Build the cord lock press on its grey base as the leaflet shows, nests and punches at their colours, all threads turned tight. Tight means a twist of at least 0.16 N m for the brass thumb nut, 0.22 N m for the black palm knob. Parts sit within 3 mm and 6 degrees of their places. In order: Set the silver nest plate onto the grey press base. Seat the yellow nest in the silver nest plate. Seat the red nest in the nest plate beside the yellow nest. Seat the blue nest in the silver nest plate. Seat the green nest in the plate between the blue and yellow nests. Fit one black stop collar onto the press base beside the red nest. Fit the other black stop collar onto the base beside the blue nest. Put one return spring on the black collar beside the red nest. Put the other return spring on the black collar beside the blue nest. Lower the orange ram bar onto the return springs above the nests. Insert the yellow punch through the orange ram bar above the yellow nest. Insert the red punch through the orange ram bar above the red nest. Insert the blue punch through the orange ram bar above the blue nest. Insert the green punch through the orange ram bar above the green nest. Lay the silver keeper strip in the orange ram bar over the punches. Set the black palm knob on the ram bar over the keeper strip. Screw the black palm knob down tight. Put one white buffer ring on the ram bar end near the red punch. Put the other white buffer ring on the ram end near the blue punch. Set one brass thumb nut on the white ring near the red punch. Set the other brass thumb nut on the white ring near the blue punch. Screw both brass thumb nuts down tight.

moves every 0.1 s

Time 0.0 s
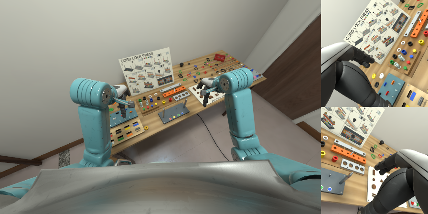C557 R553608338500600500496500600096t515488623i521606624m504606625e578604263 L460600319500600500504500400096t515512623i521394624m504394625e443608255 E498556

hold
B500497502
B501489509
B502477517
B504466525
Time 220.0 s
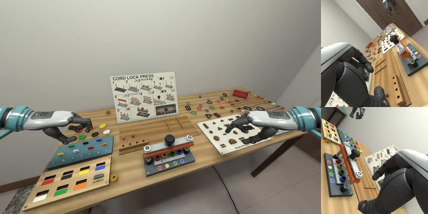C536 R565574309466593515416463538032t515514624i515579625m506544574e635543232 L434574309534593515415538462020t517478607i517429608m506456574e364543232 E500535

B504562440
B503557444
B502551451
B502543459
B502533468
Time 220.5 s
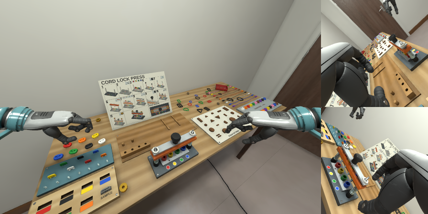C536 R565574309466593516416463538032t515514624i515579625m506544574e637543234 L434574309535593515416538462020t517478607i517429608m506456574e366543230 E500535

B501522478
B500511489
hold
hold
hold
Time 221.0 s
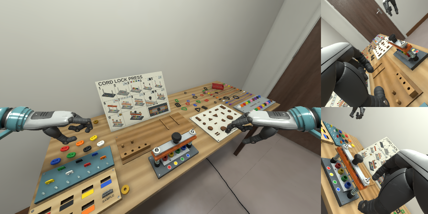C536 R565574309466593515416463538032t515514624i515579625m506544574e635543232 L434574309534593515415538462020t517478607i517429608m506456574e364543232 E500535

hold
hold
Lt500501502i499498503
Lt501506509i498491511
Lt501518516i498478516
Lt501528515i499472512
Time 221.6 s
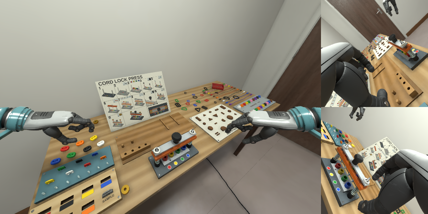C536 R565574309466593515416463538032t515514624i515579625m506544574e635543232 L434574309534593515416538462033t517485616i514417620m506456574e364543232 E500535

Lt499527507i501478504
hold
Lt498508498i501496499
hold
Li500499500
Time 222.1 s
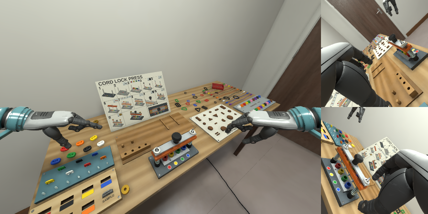C536 R565574309466593515416463538032t515514624i515579625m506544574e635543232 L434574309534593515416538462072t516512623i515394623m506456574e364543232 E500535

L499500502500499500500t500492501i500510502
L495501510499496501500t500486501i500516502
L489502520498493502500t500484501i500516501
L481504533498489503500t500487500i500511500
L476504542497485504500t500487500i500511500
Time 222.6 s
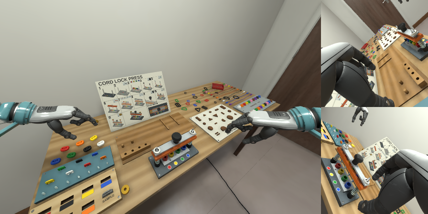C536 R565574309466593515416463538032t515514624i515579625m506544574e635543232 L427575319529594517420534451044t516494624i515413625m506456574e365541235 E500535

L474505546497483505500t500487500i500512500
L474505547497482505500t500496500i500503500
L474505547497482505500t500501500i500501500e508487526
L474505547497483505500t500498500i500503500e510486528
L473504547497483504500e513486531
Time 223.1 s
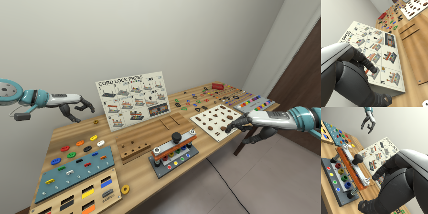C536 R565574309466593515416463538032t515514624i515579625m506544574e635543232 L413578344516597517437524426032t516486624i515422626m506456574e369535249 E500535

L473505547496482504500t500496500e517487533
L473505547495482504500t500497500i500504500e520488535
L474508546495482503500t499500500i499500500e523493536
L476512543495482503500t500499500i500499500e525496536
L479518538495482503500
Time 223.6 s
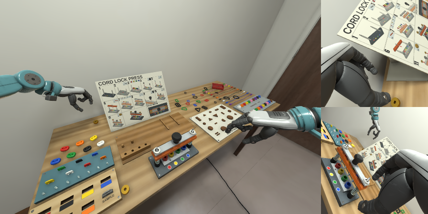C536 R565574309466593515415463538032t515514624i515579625m506544574e635543232 L399583367507599511463513408028t515483624i515424626m506456574e380530268 E500535

L483525531495482503500t500499500
L486532525495482503500
L490539518495482502500
L494545513495483502500e518522518
L496550507496485502500
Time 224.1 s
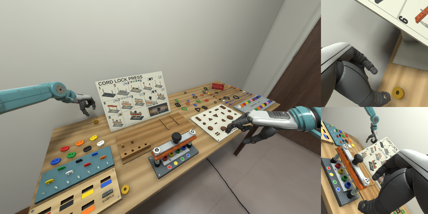C536 R565574309466593515415463538032t515514624i515579625m506544574e635543232 L394599377502600503490503401028t515483624i515424626m506456574e391537282 E500535

L498550502497489501500
L500539500499494500500
L500526500
L500512500
hold
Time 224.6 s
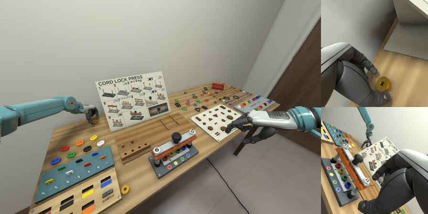C536 R565574309466593515416463538032t515514624i515579625m506544574e635543232 L393617377501600501501501400028t515483624i515424626m506456574e395546285 E500535

hold
L500500500
L500501500t500496500i500504500
L499505501499500501500t500495500i500505500
L499508501t500495500i500505500
L500509501t500496500i500506500
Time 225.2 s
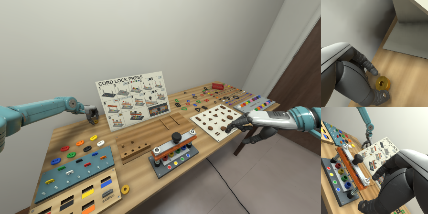C536 R565574309466593515416463538032t515514624i515579625m506544574e635543232 L393619378500600500500500400022t515479624i516428626m506456574e397548286 E500535

L499508500t500496500i500506500
Lt500496500i500506500
Lt500496500i500506500
Lt500495500i500506500
Lt500498499i500503499
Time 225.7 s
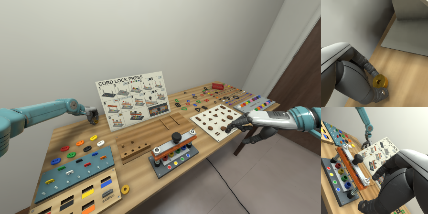C536 R565574309466593515416463538032t515514624i515579625m506544574e635543232 L393621378500600500501500400014t516475625i515435626m506456574e397549286 E500535

Lt500491498i501509497m500500499
Lt501484495i502516494m500500497
Lt501481495i502518494
Lt502481494i503518494m500500497
Lm500500497
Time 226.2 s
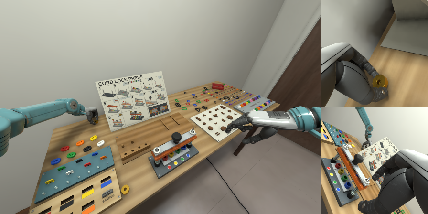C536 R565574309466593515416463538032t515514624i515579625m506544574e635543232 L393621378500600500500500400012t515474624i515437625m506456571e397549286 E500535

Lt501481495m500500497
L500497500t501482495m500500497
L500488500
L500475500m500500497
L500460500500501500500
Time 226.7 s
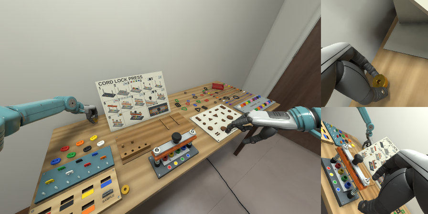C536 R565574309466593515416463538032t515514624i515579625m506544574e635543232 L393616378500600500501500400012t515473624i516436625m507456567e396546285 E500535

L501452499501504500500e491471492
L503452496503509499500m500500497
L505458490505515499500
L508465483506518499500
L513469476506519498500
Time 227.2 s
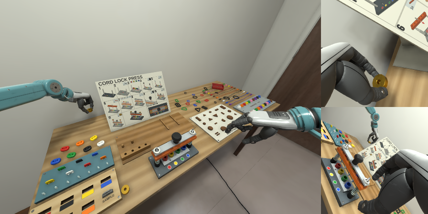C536 R565574309466593515416463538032t515514624i515579625m506544574e635543232 L395593374501600506481506402012t515473624i516436625m507456563e387535277 E500535

L518474468505519497500
L522480461505518497500
L525485456505518497500e474498461
L526489453505518497500
L527491452505519496500
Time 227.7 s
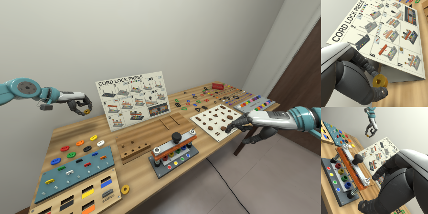C536 R565574309466593515416463538032t515514624i515579625m506544574e635543232 L407583354509598515451517415012t515473624i516436625m507456563e373534258 E500535

L527491453505519496500
L526492453504519496500
L526492453503518495500
L526492453503519494500
L526492453503519494500
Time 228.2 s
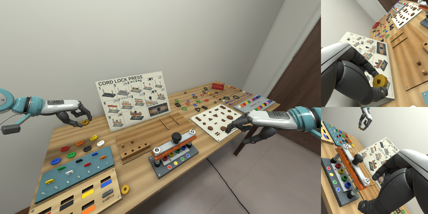C536 R565574309466593515416463538032t515514624i515579625m506544574e635543232 L421578329522596519427529438012t515473624i516436625m507456563e366540241 E500535

L526492453502519494500
L525492457502517495500
L520494466502514496500
L513497477501510497500
L506499490
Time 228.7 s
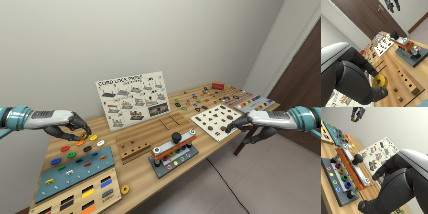C536 R565574309466593515416463538032t515514624i515579625m506544574e635543232 L432574310533593516416537460012t515473624i516436625m507456563e364543231 E500535

L502500497
hold
hold
R491500501500501499500t500503500i500497500
R479501503499502499500t501507500i501494500
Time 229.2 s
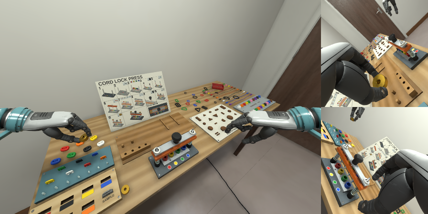C536 R564574310467593515416463539031t515515624i515578625m506544574e635543233 L433574309534593515415537462012t515473624i516436625m507456563e364543231 E500535

R464502504498504498500t500502500i500498500
R454503506498505497500t500506499i500495499
R448503506498505496500t500499500i500501500
R446503506498506496500e484480546
R446503504498506497500e480476546
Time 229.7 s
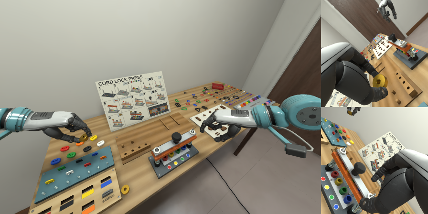C536 R541576312474595514417470547025t515519624i516575625m506544574e630537251 L433574309534593515415537462012t515473624i516436625m507456563e364543231 E500535

R446503501498506497500
R446504498498506497500
R446503496498506497500
R447503492498506497500
R448504488498507497500
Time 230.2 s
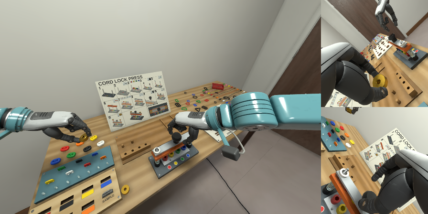C536 R515577311481597513420477556026t515518624i516576625m506544574e612527276 L433574309534593515415537462012t515473624i516436625m507456563e364543231 E500535

R450504484497507497500e448490538
R451503480497506497500e444489533
R452503476497506497500e442490528
R454504474497506497500e439491522
R455507472497506497500e435492516
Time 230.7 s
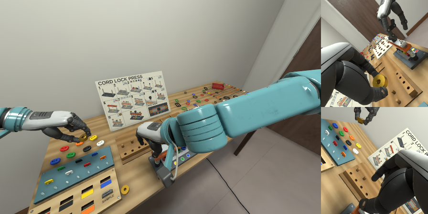C536 R487580299489599509427486566026t515518624i516576625m506544574e581521293 L433574308534593515415537462012t515473624i516436625m507456563e364543231 E500535

R457513472497507497500
R461522475496507496500
R466531479496507496500
R476541484496507497500e456531505
R485548490496507497500e471551506
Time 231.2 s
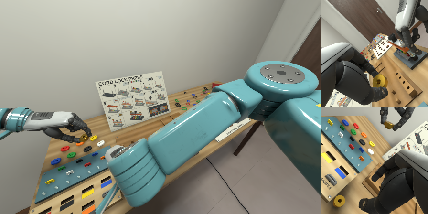C536 R468594287497600503435495576026t515518624i516576625m506544574e551528297 L434575309534593515415537462012t515473624i516436625m507456563e364543231 E500535

R493552496497505498500e486566505
R497550499498504499500e496568501
R500540499499502499500e502555497
R501527500e504538496
R501514500e503520497
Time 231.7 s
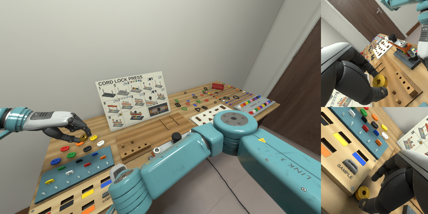C536 R466616286500600500440500580026t515518624i516576625m506544574e548557297 L433574309534593515415537462012t515473624i516436625m507456563e364543231 E500535

hold
hold
R500500500
R500501500t500503500i500498500
R500504500t500505500i500496500
R501507500e504511498
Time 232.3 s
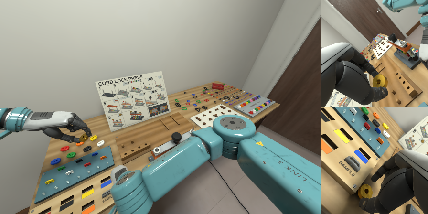C536 R466618286500600500440500580023t515520624i516574625m506544574e548559297 L433574309534593515416537462012t515473624i516436625m507456563e364543231 E500535

R501508500t500504500i500496500e505516497
R500508501t500504500i500496500e504514497
Rt500504500i500496500e502508498
R500502500500500500500t500504500i500496500
Rt500504500i500496500
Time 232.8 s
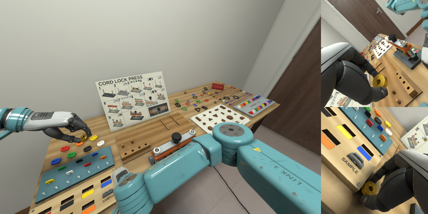C536 R466621286500600500440500580015t515526624i516568625m506544574e549565296 L433574309534593515416537462012t515473624i516436625m507456563e364543231 E500535

Rt500501500i499500500
Rt500506498i500493498m500500499
Rt501513496i502486496m500500497
Rt501517495i502482495
Ri502484495m500500497
Rt502517495i502484495m500500497
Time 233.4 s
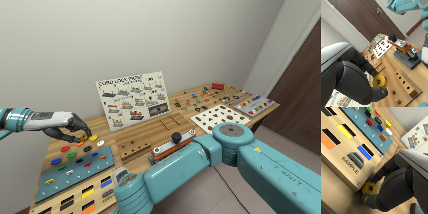C536 R466621286500600500440500580012t515528624i515566625m506544571e549565296 L433575309534593515415537462012t515473624i516436625m507456563e364543231 E500535

Rm500500497
R500498500m500500497
R500490500m500500497e502502500
R500479500e503505499
R500465500m500500497e501500501
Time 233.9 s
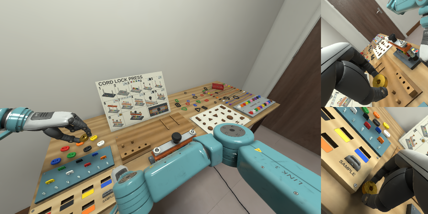C536 R467617286500600500440500580012t515528624i515566625m506544566e550566296 L433574309534593515416537462012t515473624i516436625m507456563e364543231 E500535

R500453500
R501447501e497474507
R504446502m500501498e501459508
R512449505500499500500e511458508
R522454509501498501500e524468506
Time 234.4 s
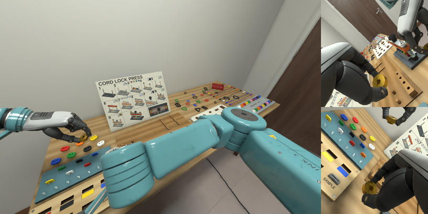C536 R469590287499600500439500580012t515528624i515566625m506545563e551551299 L433574309534593515416538462012t515473624i516436625m507456563e364543231 E500535

R533464514502495503500
R541474518504493504500
R547485519505492504500e564508493
R549493520505491504500
R551497520504492504500
